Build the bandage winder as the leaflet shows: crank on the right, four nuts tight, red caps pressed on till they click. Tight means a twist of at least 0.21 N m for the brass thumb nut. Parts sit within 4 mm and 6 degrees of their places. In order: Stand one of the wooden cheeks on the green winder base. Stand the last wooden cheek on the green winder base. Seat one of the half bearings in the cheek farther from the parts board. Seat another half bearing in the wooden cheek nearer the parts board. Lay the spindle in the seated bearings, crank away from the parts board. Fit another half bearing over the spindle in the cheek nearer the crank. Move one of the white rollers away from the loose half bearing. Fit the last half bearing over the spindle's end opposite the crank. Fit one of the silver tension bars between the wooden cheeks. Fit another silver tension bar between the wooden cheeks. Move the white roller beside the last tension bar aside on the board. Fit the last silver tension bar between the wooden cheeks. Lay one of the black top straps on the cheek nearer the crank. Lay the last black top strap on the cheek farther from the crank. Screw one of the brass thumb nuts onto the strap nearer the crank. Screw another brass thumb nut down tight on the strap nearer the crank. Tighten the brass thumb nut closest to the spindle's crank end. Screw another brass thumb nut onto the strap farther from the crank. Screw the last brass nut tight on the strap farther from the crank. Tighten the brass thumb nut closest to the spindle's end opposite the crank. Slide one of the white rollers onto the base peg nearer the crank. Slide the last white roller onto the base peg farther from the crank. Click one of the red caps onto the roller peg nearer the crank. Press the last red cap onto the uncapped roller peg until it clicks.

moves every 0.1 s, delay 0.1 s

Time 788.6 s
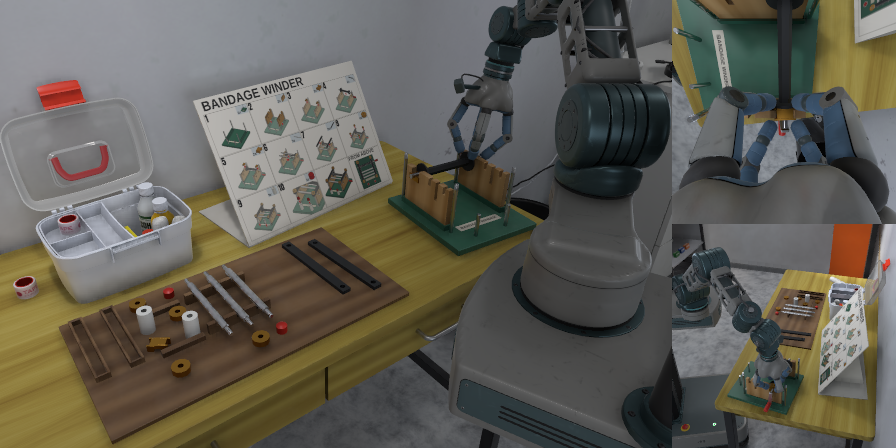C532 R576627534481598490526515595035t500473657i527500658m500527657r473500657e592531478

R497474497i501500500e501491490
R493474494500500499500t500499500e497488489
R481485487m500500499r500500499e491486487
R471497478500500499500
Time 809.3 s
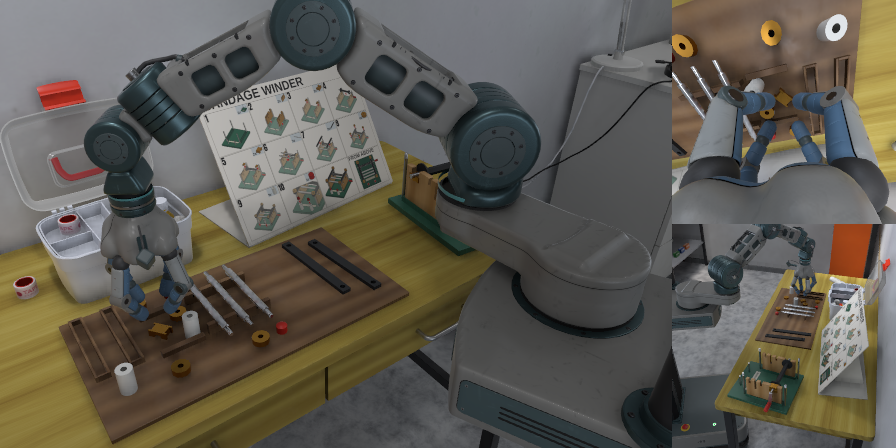C532 R429638418500600500411500546039t500471657i529500658m500529658r471500657e492536419

R501506499500532500500
R501507500500525500500
R500510500500514500500
R500512500
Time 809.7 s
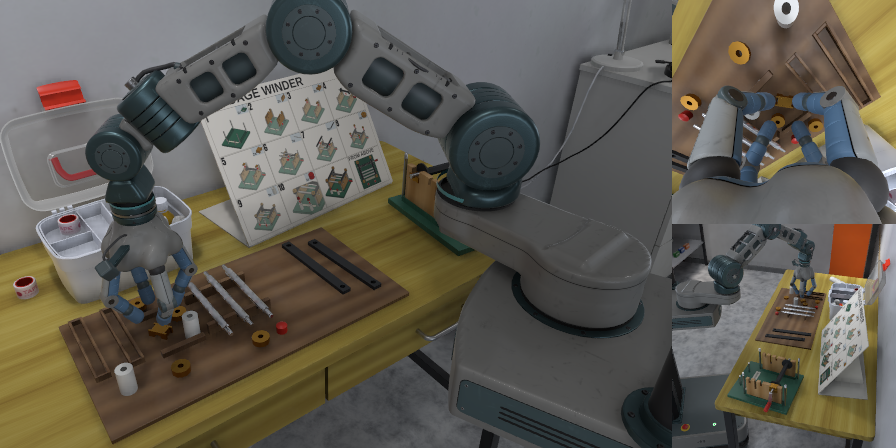C532 R430641417500600500443500582039t500471657i529500658m500529658r471500657e491537418

R500509500
hold
hold
hold
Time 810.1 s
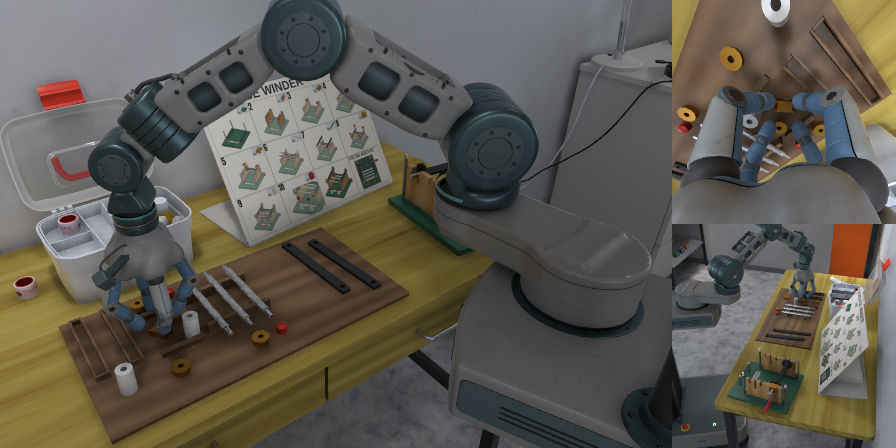C532 R429644417500600500446500584039t500471657i529500658m500529658r471500657e489539418

hold
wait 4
R500506501500504500500t500499500i501500500m500501500r499500500
R500512502500507500500
R499514502500506500500
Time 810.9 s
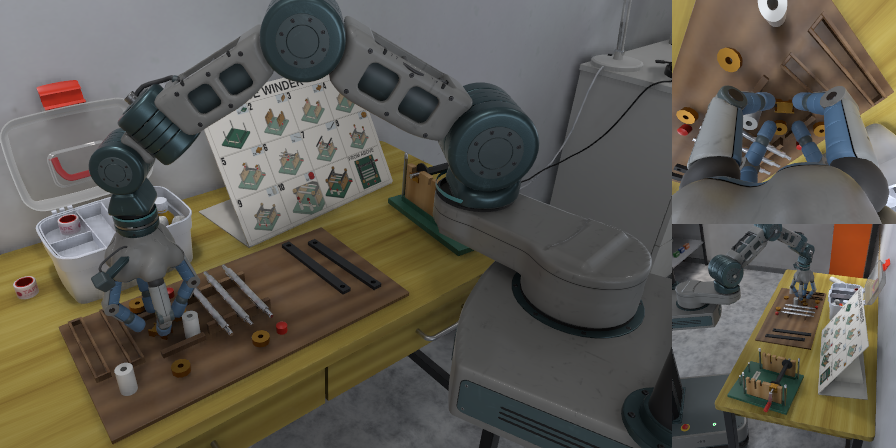C532 R429645417500600500448500585040t500471657i529500658m500529658r471500657e489539418

R500512501500503500500
R500511501
R500510501
R500506500
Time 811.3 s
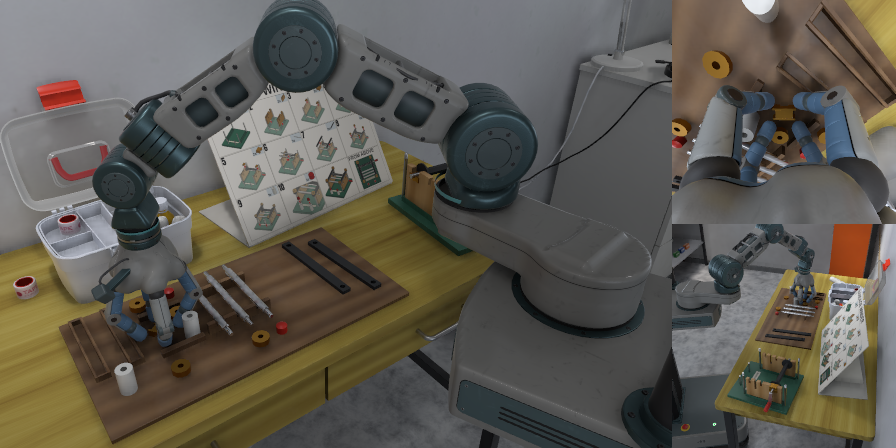C532 R429651418500600500453500588041t500470657i530500658m500530658r470500658e487543418

hold
hold
R501501500i502500500
R501499500r499500500
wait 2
Ri499500500
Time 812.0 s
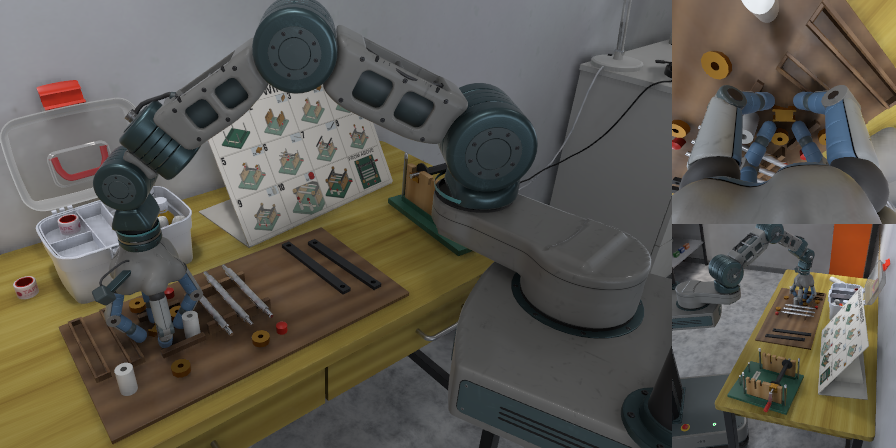C532 R429651418500600500453500588041t500470657i531500657m500530657r470500657e487543418

Ri499500500
Rt500505500i495500500m500495500r505500500
hold
Rt500505500i495500500m500495500r505500500
Rt500505500i495500500m500495500r505500500
Rt500505500i495500500m500495500r505500500
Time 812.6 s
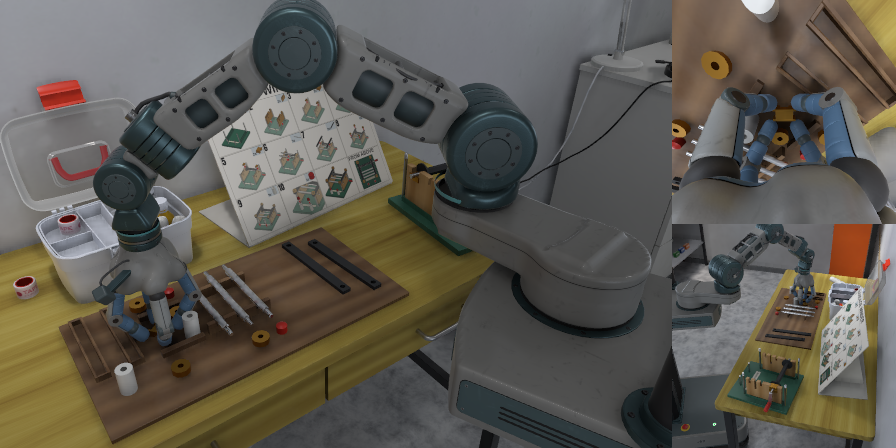C532 R429651418500600500453500588032t500474657i526500657m500526658r474500657e487543418

Rt500501499i498500499m500497499r503500499
Rt500504497i493500496m500493496r507500496
Rt500506497i490500495m500490495r510500495
Ri491500496r509500496
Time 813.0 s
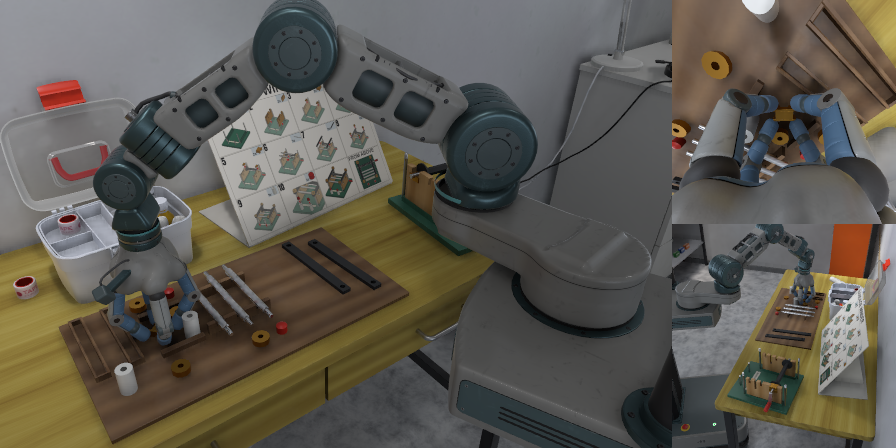C532 R429651418500600500453500588029t500476657i525500658m500524658r475500658e487543418

Rt500505498
hold
Rm500492497
hold
R500498500
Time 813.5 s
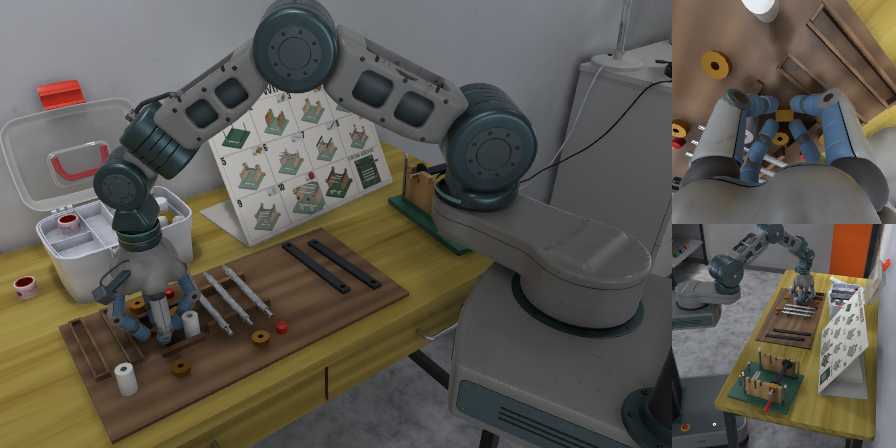C532 R429651418500600500453500588028t500477657i524500657m500523657r476500657e487543418

R500493500
R500486500500501500500
R500478501500502500500
R502472502501502500500
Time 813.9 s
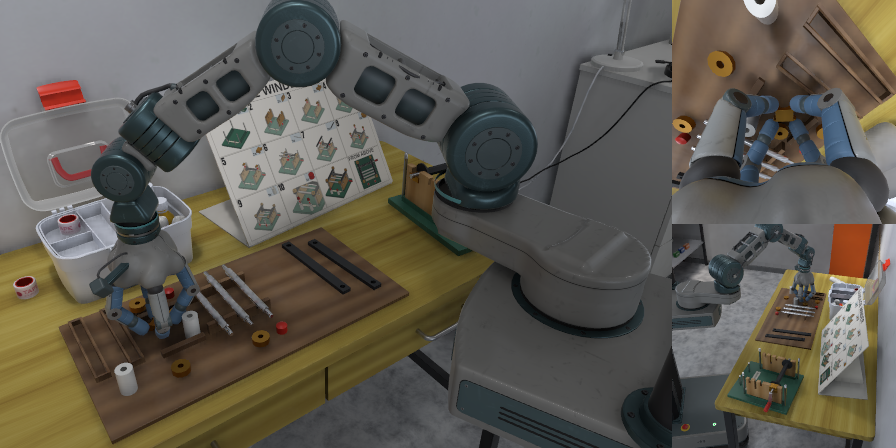C532 R429647418500600500453500588028t500477657i524500657m500524657r476500657e488541418

R511472509501503499500
R521477518501504499500
R532485529502506499500
R540490536502507498500e530482520
